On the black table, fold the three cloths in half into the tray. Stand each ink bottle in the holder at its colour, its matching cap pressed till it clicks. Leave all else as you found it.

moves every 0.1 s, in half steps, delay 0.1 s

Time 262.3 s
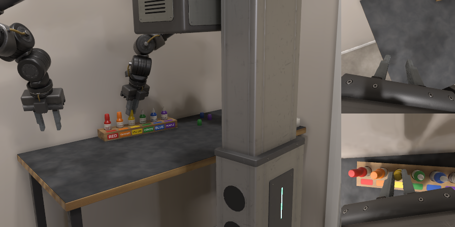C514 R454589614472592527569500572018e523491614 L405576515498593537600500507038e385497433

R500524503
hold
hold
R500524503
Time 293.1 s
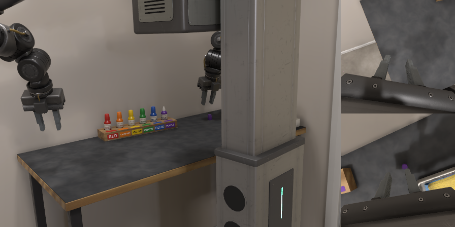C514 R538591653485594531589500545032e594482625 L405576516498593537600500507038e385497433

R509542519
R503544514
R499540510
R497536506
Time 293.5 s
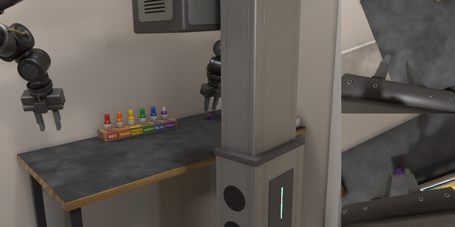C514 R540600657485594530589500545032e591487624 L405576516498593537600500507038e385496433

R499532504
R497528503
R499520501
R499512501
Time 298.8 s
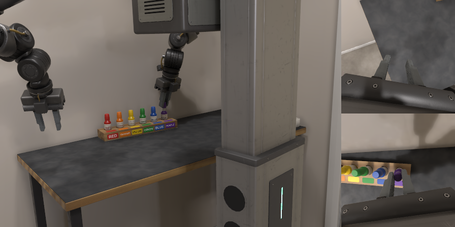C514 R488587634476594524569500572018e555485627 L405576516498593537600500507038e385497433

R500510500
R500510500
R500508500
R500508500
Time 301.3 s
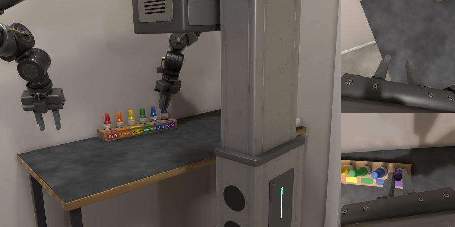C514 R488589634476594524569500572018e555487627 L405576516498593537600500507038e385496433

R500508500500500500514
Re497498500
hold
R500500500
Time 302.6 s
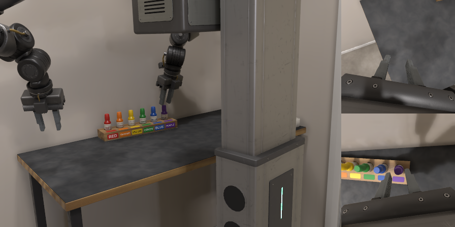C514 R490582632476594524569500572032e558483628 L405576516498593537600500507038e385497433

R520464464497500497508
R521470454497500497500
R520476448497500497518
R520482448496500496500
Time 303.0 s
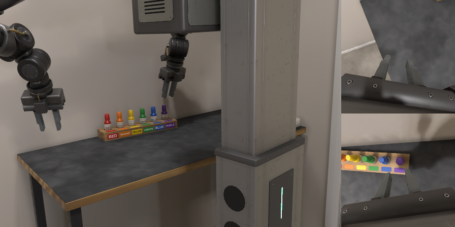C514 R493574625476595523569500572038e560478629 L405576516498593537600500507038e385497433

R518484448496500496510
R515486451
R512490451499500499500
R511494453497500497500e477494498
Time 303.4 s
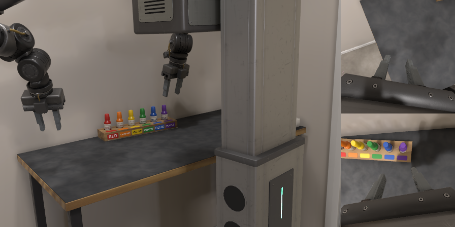C514 R497571614478595521569500572060e559477629 L405576516498593537600500507038e385497433

R509496457
R507496466
R506500473499500499500
R502500486
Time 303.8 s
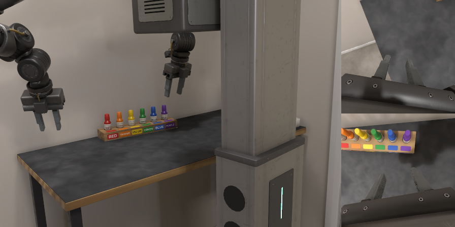C514 R499570606479596520569500572060e555476629 L405576516498593537600500507038e385496433

hold
hold
hold
hold
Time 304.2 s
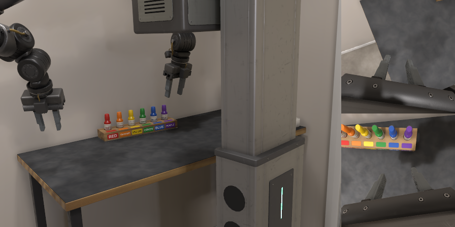C514 R499570604480596519569500572060e554476629 L405576516498593537600500507038e385496433

hold
hold
hold
hold
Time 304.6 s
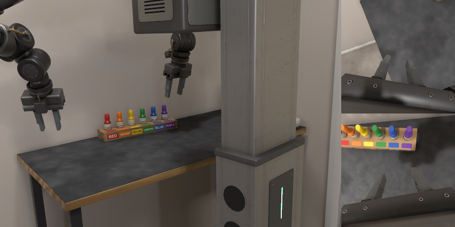C514 R499570604480596519569500572060e554476629 L405576516498593537600500507038e385496433

hold
hold
hold
hold
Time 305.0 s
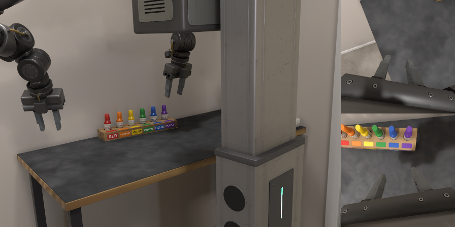C514 R499570604480596519569500572060e554476629 L405576516498593537600500507038e385496433

done
